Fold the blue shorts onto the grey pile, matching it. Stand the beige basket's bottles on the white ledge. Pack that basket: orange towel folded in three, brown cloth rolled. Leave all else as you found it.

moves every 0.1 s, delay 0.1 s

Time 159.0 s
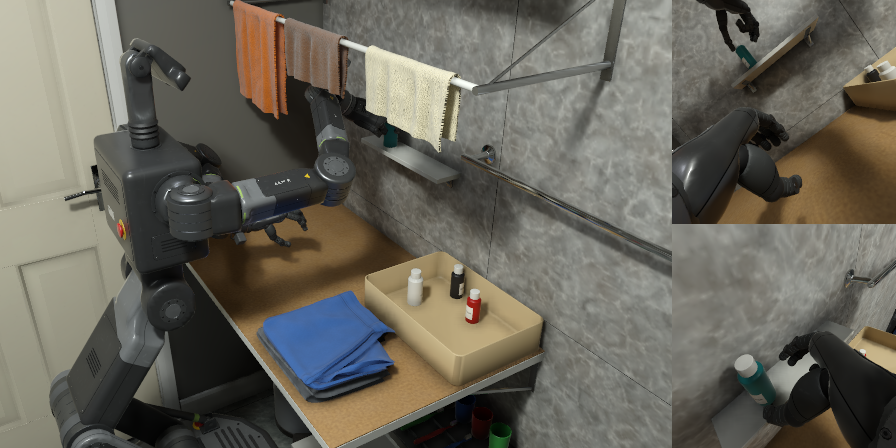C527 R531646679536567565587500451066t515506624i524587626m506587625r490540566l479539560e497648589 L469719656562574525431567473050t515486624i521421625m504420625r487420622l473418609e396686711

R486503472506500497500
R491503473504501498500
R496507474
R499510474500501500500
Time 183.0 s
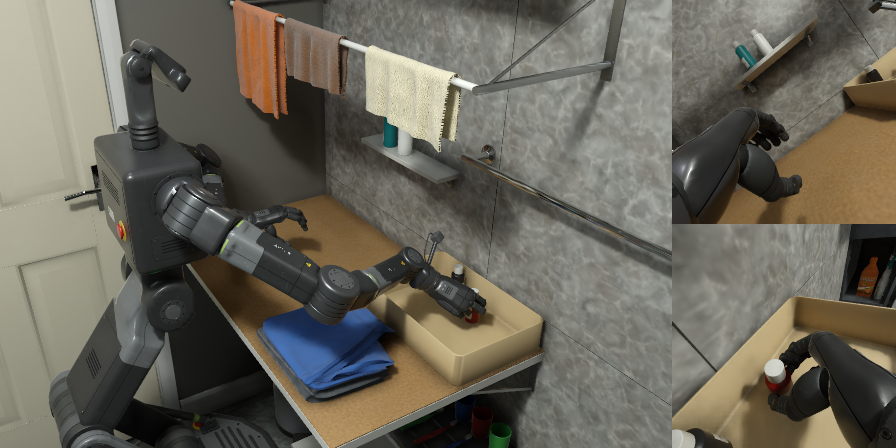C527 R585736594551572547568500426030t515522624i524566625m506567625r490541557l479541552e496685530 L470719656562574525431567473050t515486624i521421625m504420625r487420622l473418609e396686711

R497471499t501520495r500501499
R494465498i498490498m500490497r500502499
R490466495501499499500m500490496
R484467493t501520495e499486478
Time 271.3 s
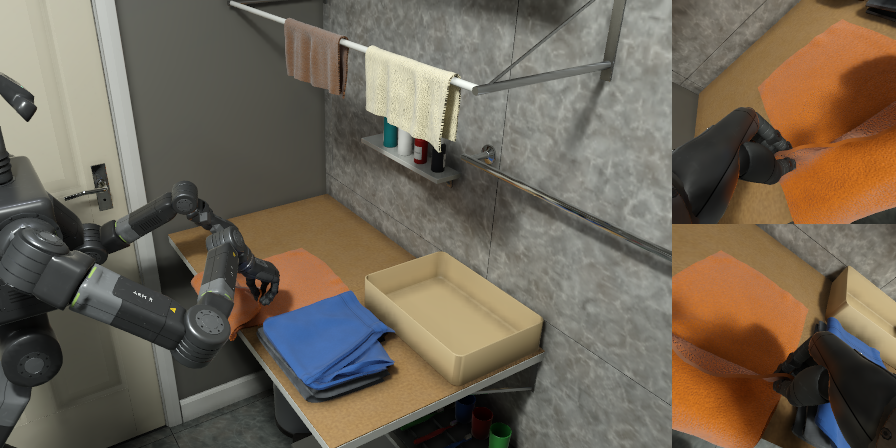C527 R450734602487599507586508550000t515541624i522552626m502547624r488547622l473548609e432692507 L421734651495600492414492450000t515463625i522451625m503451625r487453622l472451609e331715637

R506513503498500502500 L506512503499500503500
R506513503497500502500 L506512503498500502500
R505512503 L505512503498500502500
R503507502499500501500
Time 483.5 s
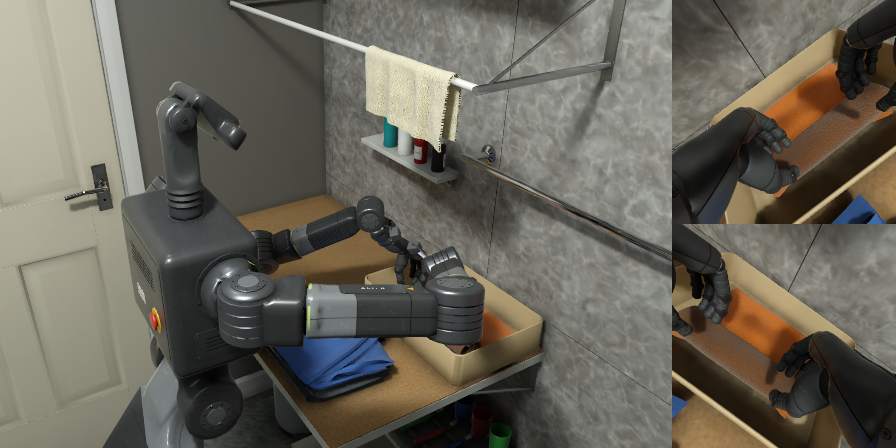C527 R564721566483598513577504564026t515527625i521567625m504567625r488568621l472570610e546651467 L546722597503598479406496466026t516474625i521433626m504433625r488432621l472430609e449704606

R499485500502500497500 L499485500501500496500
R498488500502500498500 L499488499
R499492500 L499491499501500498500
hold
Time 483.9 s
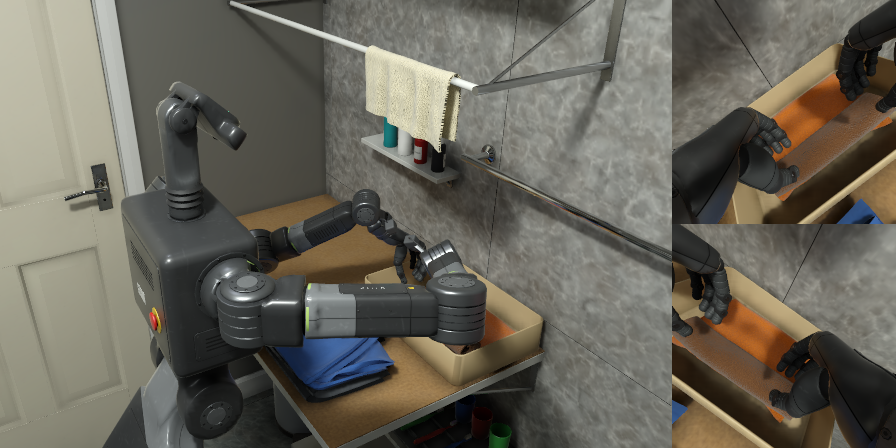C527 R564717566487598516577500564026t515527625i521567625m504567625r488568621l472570610e546649465 L546717597507598480406500466026t516474625i521433626m504433625r488432621l472430609e449704606

R499498499
hold
hold
R497493497t500498500i500502500m500502500r500502500l500503500 L495493500t499502500i500498500m500498500r500499500l500498500
R496487494t500492500i500508500m500508500r500508500l500508500 L492487500t499508500i500493500m500492500r500493500l500492500
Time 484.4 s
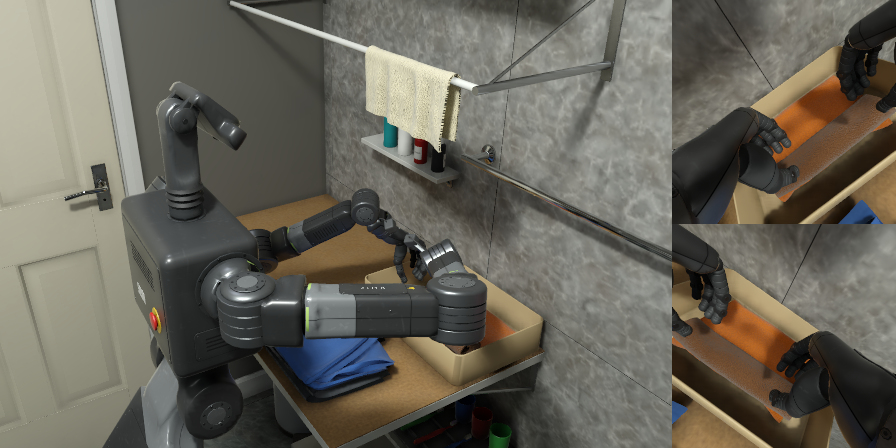C527 R564716565486598516577500564026t515526625i521567625m504567625r488568621l472570610e546649465 L546716597507598481406500466026t516474625i521432626m504433625r488432621l472430609e448704606

R495483491500500499500t500487500i500513500m500513500r500512500l501512500 L489483501501500500500t499513500i500487500m500487500r500488500l500487500
R494483491t500483499i500516500m500516500r500516500l500516500 L489483501t500517500i500484500m500485500r500484500l500484500
R493483490499500499500t500482499i500517500m500517500r500518500l501513499 L488483500t500518500i500482500m500483500r500482500l500484498
R492485489t500481500i500517500m500518500r500517500l500513497 L487484500500500501500t500518500i500482500m500482500r500482500l500485496
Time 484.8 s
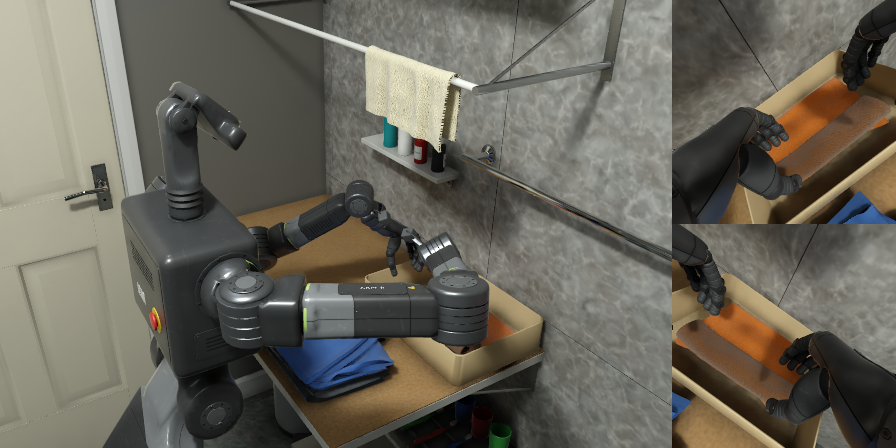C527 R562710562488598516577499564055t515512624i521582625m504582625r488583622l472586610e545646461 L542710597508598482406501466055t515488625i521418626m504418625r488418622l472414610e448703608

R492487488499499500500t500485500i500513500m500515500r500513500l500510496 L485486500501501501500t500515500i500487500m500485500r500485500l500489496
R491488487i500509500m500509500r500508500l500507497 L484488500t500509499i500492499l500493497
R490489486499498500500i500504500l499506497 L482490499500502500500
R489490485500497500500r500502500 L481490499500503500500
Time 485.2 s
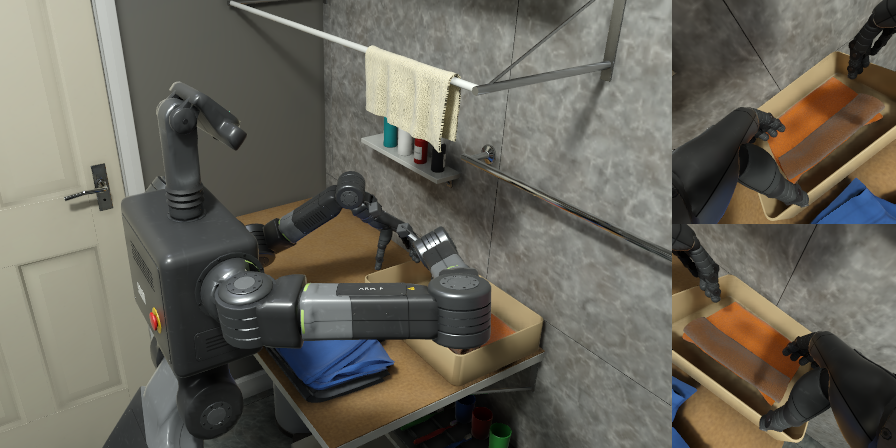C527 R559705557488598515576500565089t515495624i521599626m504599625r487599622l473595607e545643456 L536705597507598482406500467088t515505625i521402625m504401626r488400622l472401605e446702610

R488491483500496500500l499505498 L479490499500504500500i500499500
R487491482500496500500e496493482 L478491499500504501500
R487491482499497500500 L478492498500503501500
R486491482499497500500 L477492498500503500500
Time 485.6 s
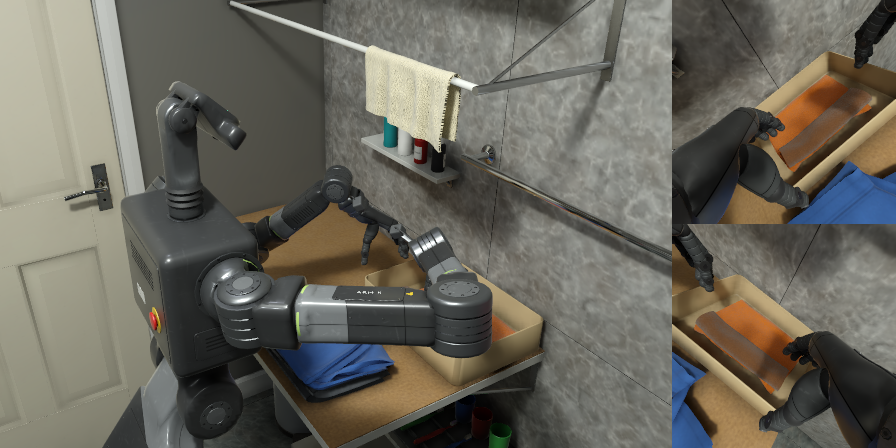C527 R554701550487598514573500569090t515494624i521600626m504599625r487600622l472599605e544641449 L527701597505598482404500471090t515506624i521400625m504401626r488400622l472401605e441702613

R485493482499497500500 L476493498500503500500
R485492482500497499500 L476493498501504500500
R486494482500497500500 L477493498501503500500
R486495481500497500500 L476495497500503501500
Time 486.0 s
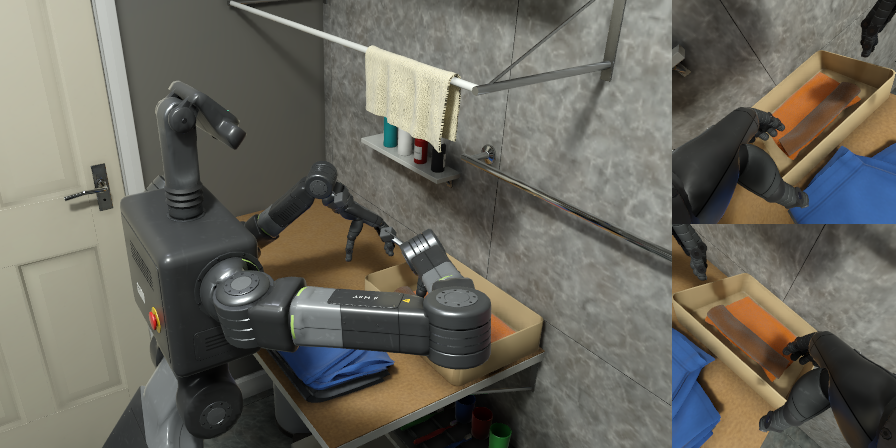C527 R549699542488598513570499572090t515494624i521600626m504599625r487600622l472599605e541639441 L518699596505598483403501476090t515506624i521400625m504401626r488400622l472401605e436703615

R486496482500497500500 L477496497500503501500
R486496483499497500500 L478496497500503500500
R486497484499497500500 L478497497500503500500
R486497484 L479498498
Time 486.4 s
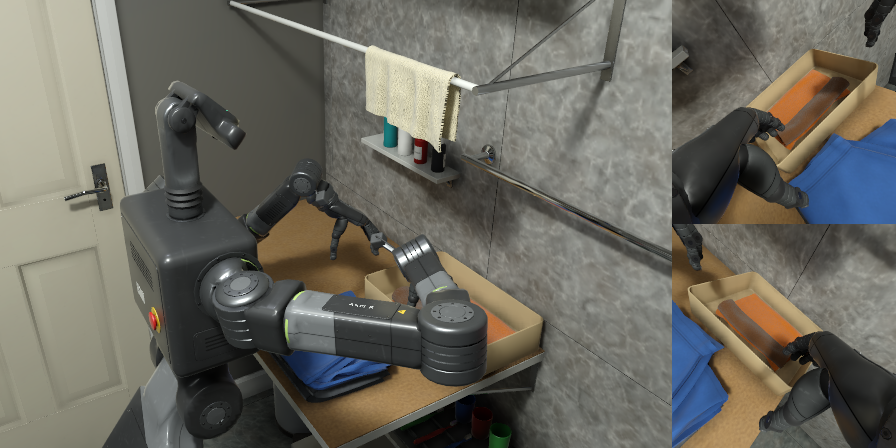C527 R542697534487598512566500575090t515494624i521600626m504599625r487600622l472599605e538639431 L507697594504598483402501480090t515506624i521400625m504401626r488400622l472401605e428704618

R486498485500498500500 L480498497500502501500e484497510
R487498486500498500500 L481498497500502500500e482492515
R491499491e495498491 L488499498500502500500e487493511
hold
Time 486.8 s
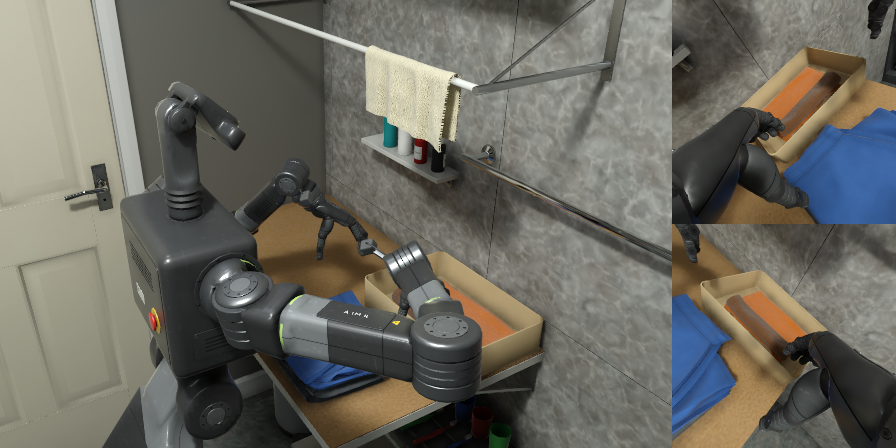C527 R538697528487598511565500576090t515494624i521600626m504599625r487600622l472599605e535640425 L500697593504599483402501483090t515506624i521400625m504401626r488400622l472401605e422702622

L499499500
hold
R500500500
hold
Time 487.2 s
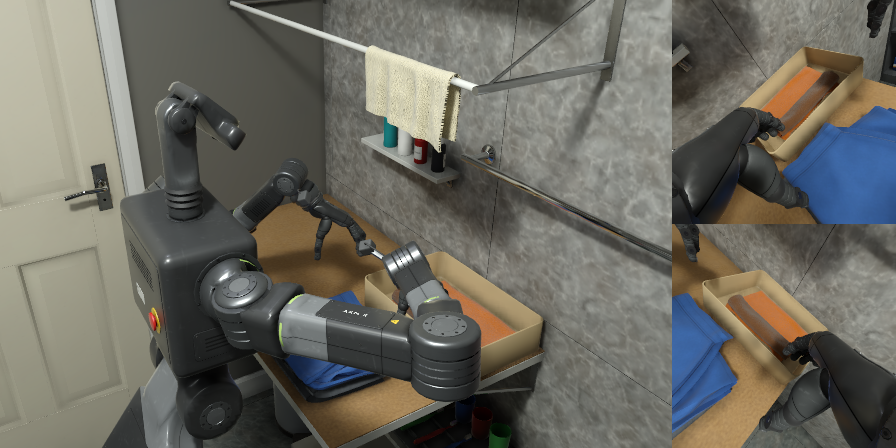C527 R538697528487598511565500576090t515494624i521600626m504599625r487600622l472599605e535639425 L500697593503598483401500483090t515506624i521400625m504401626r488400622l472401605e422702622

hold
hold
hold
hold
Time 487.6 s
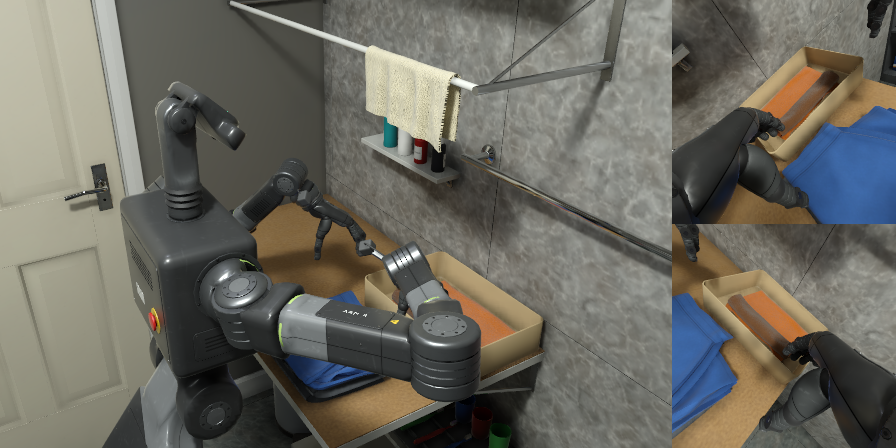C527 R538697528487598511565500576090t515494624i521600626m504599625r487600622l472599605e535639425 L500697593503598483401500483090t515506624i521400625m504401626r488400622l472401605e422702622

hold
hold
hold
hold
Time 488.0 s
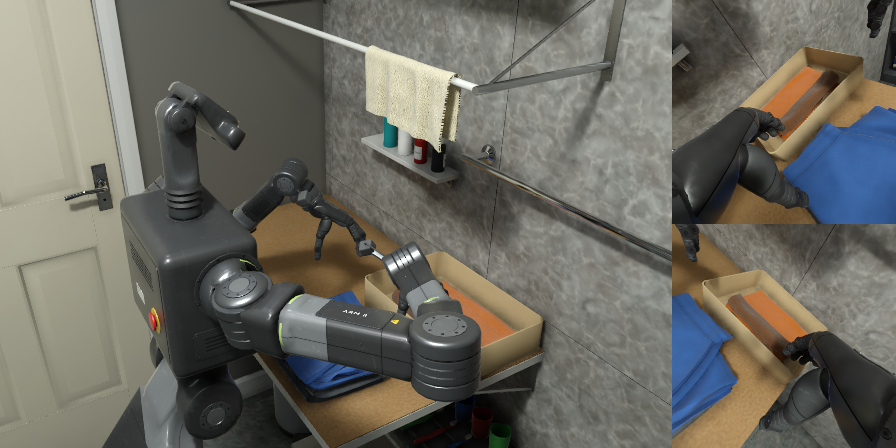C527 R538697528487598511565500576090t515494624i521600626m504599625r487600622l472599605e535639425 L500697593503598483401500483090t515506624i521400625m504401626r488400622l472401605e422702622

done
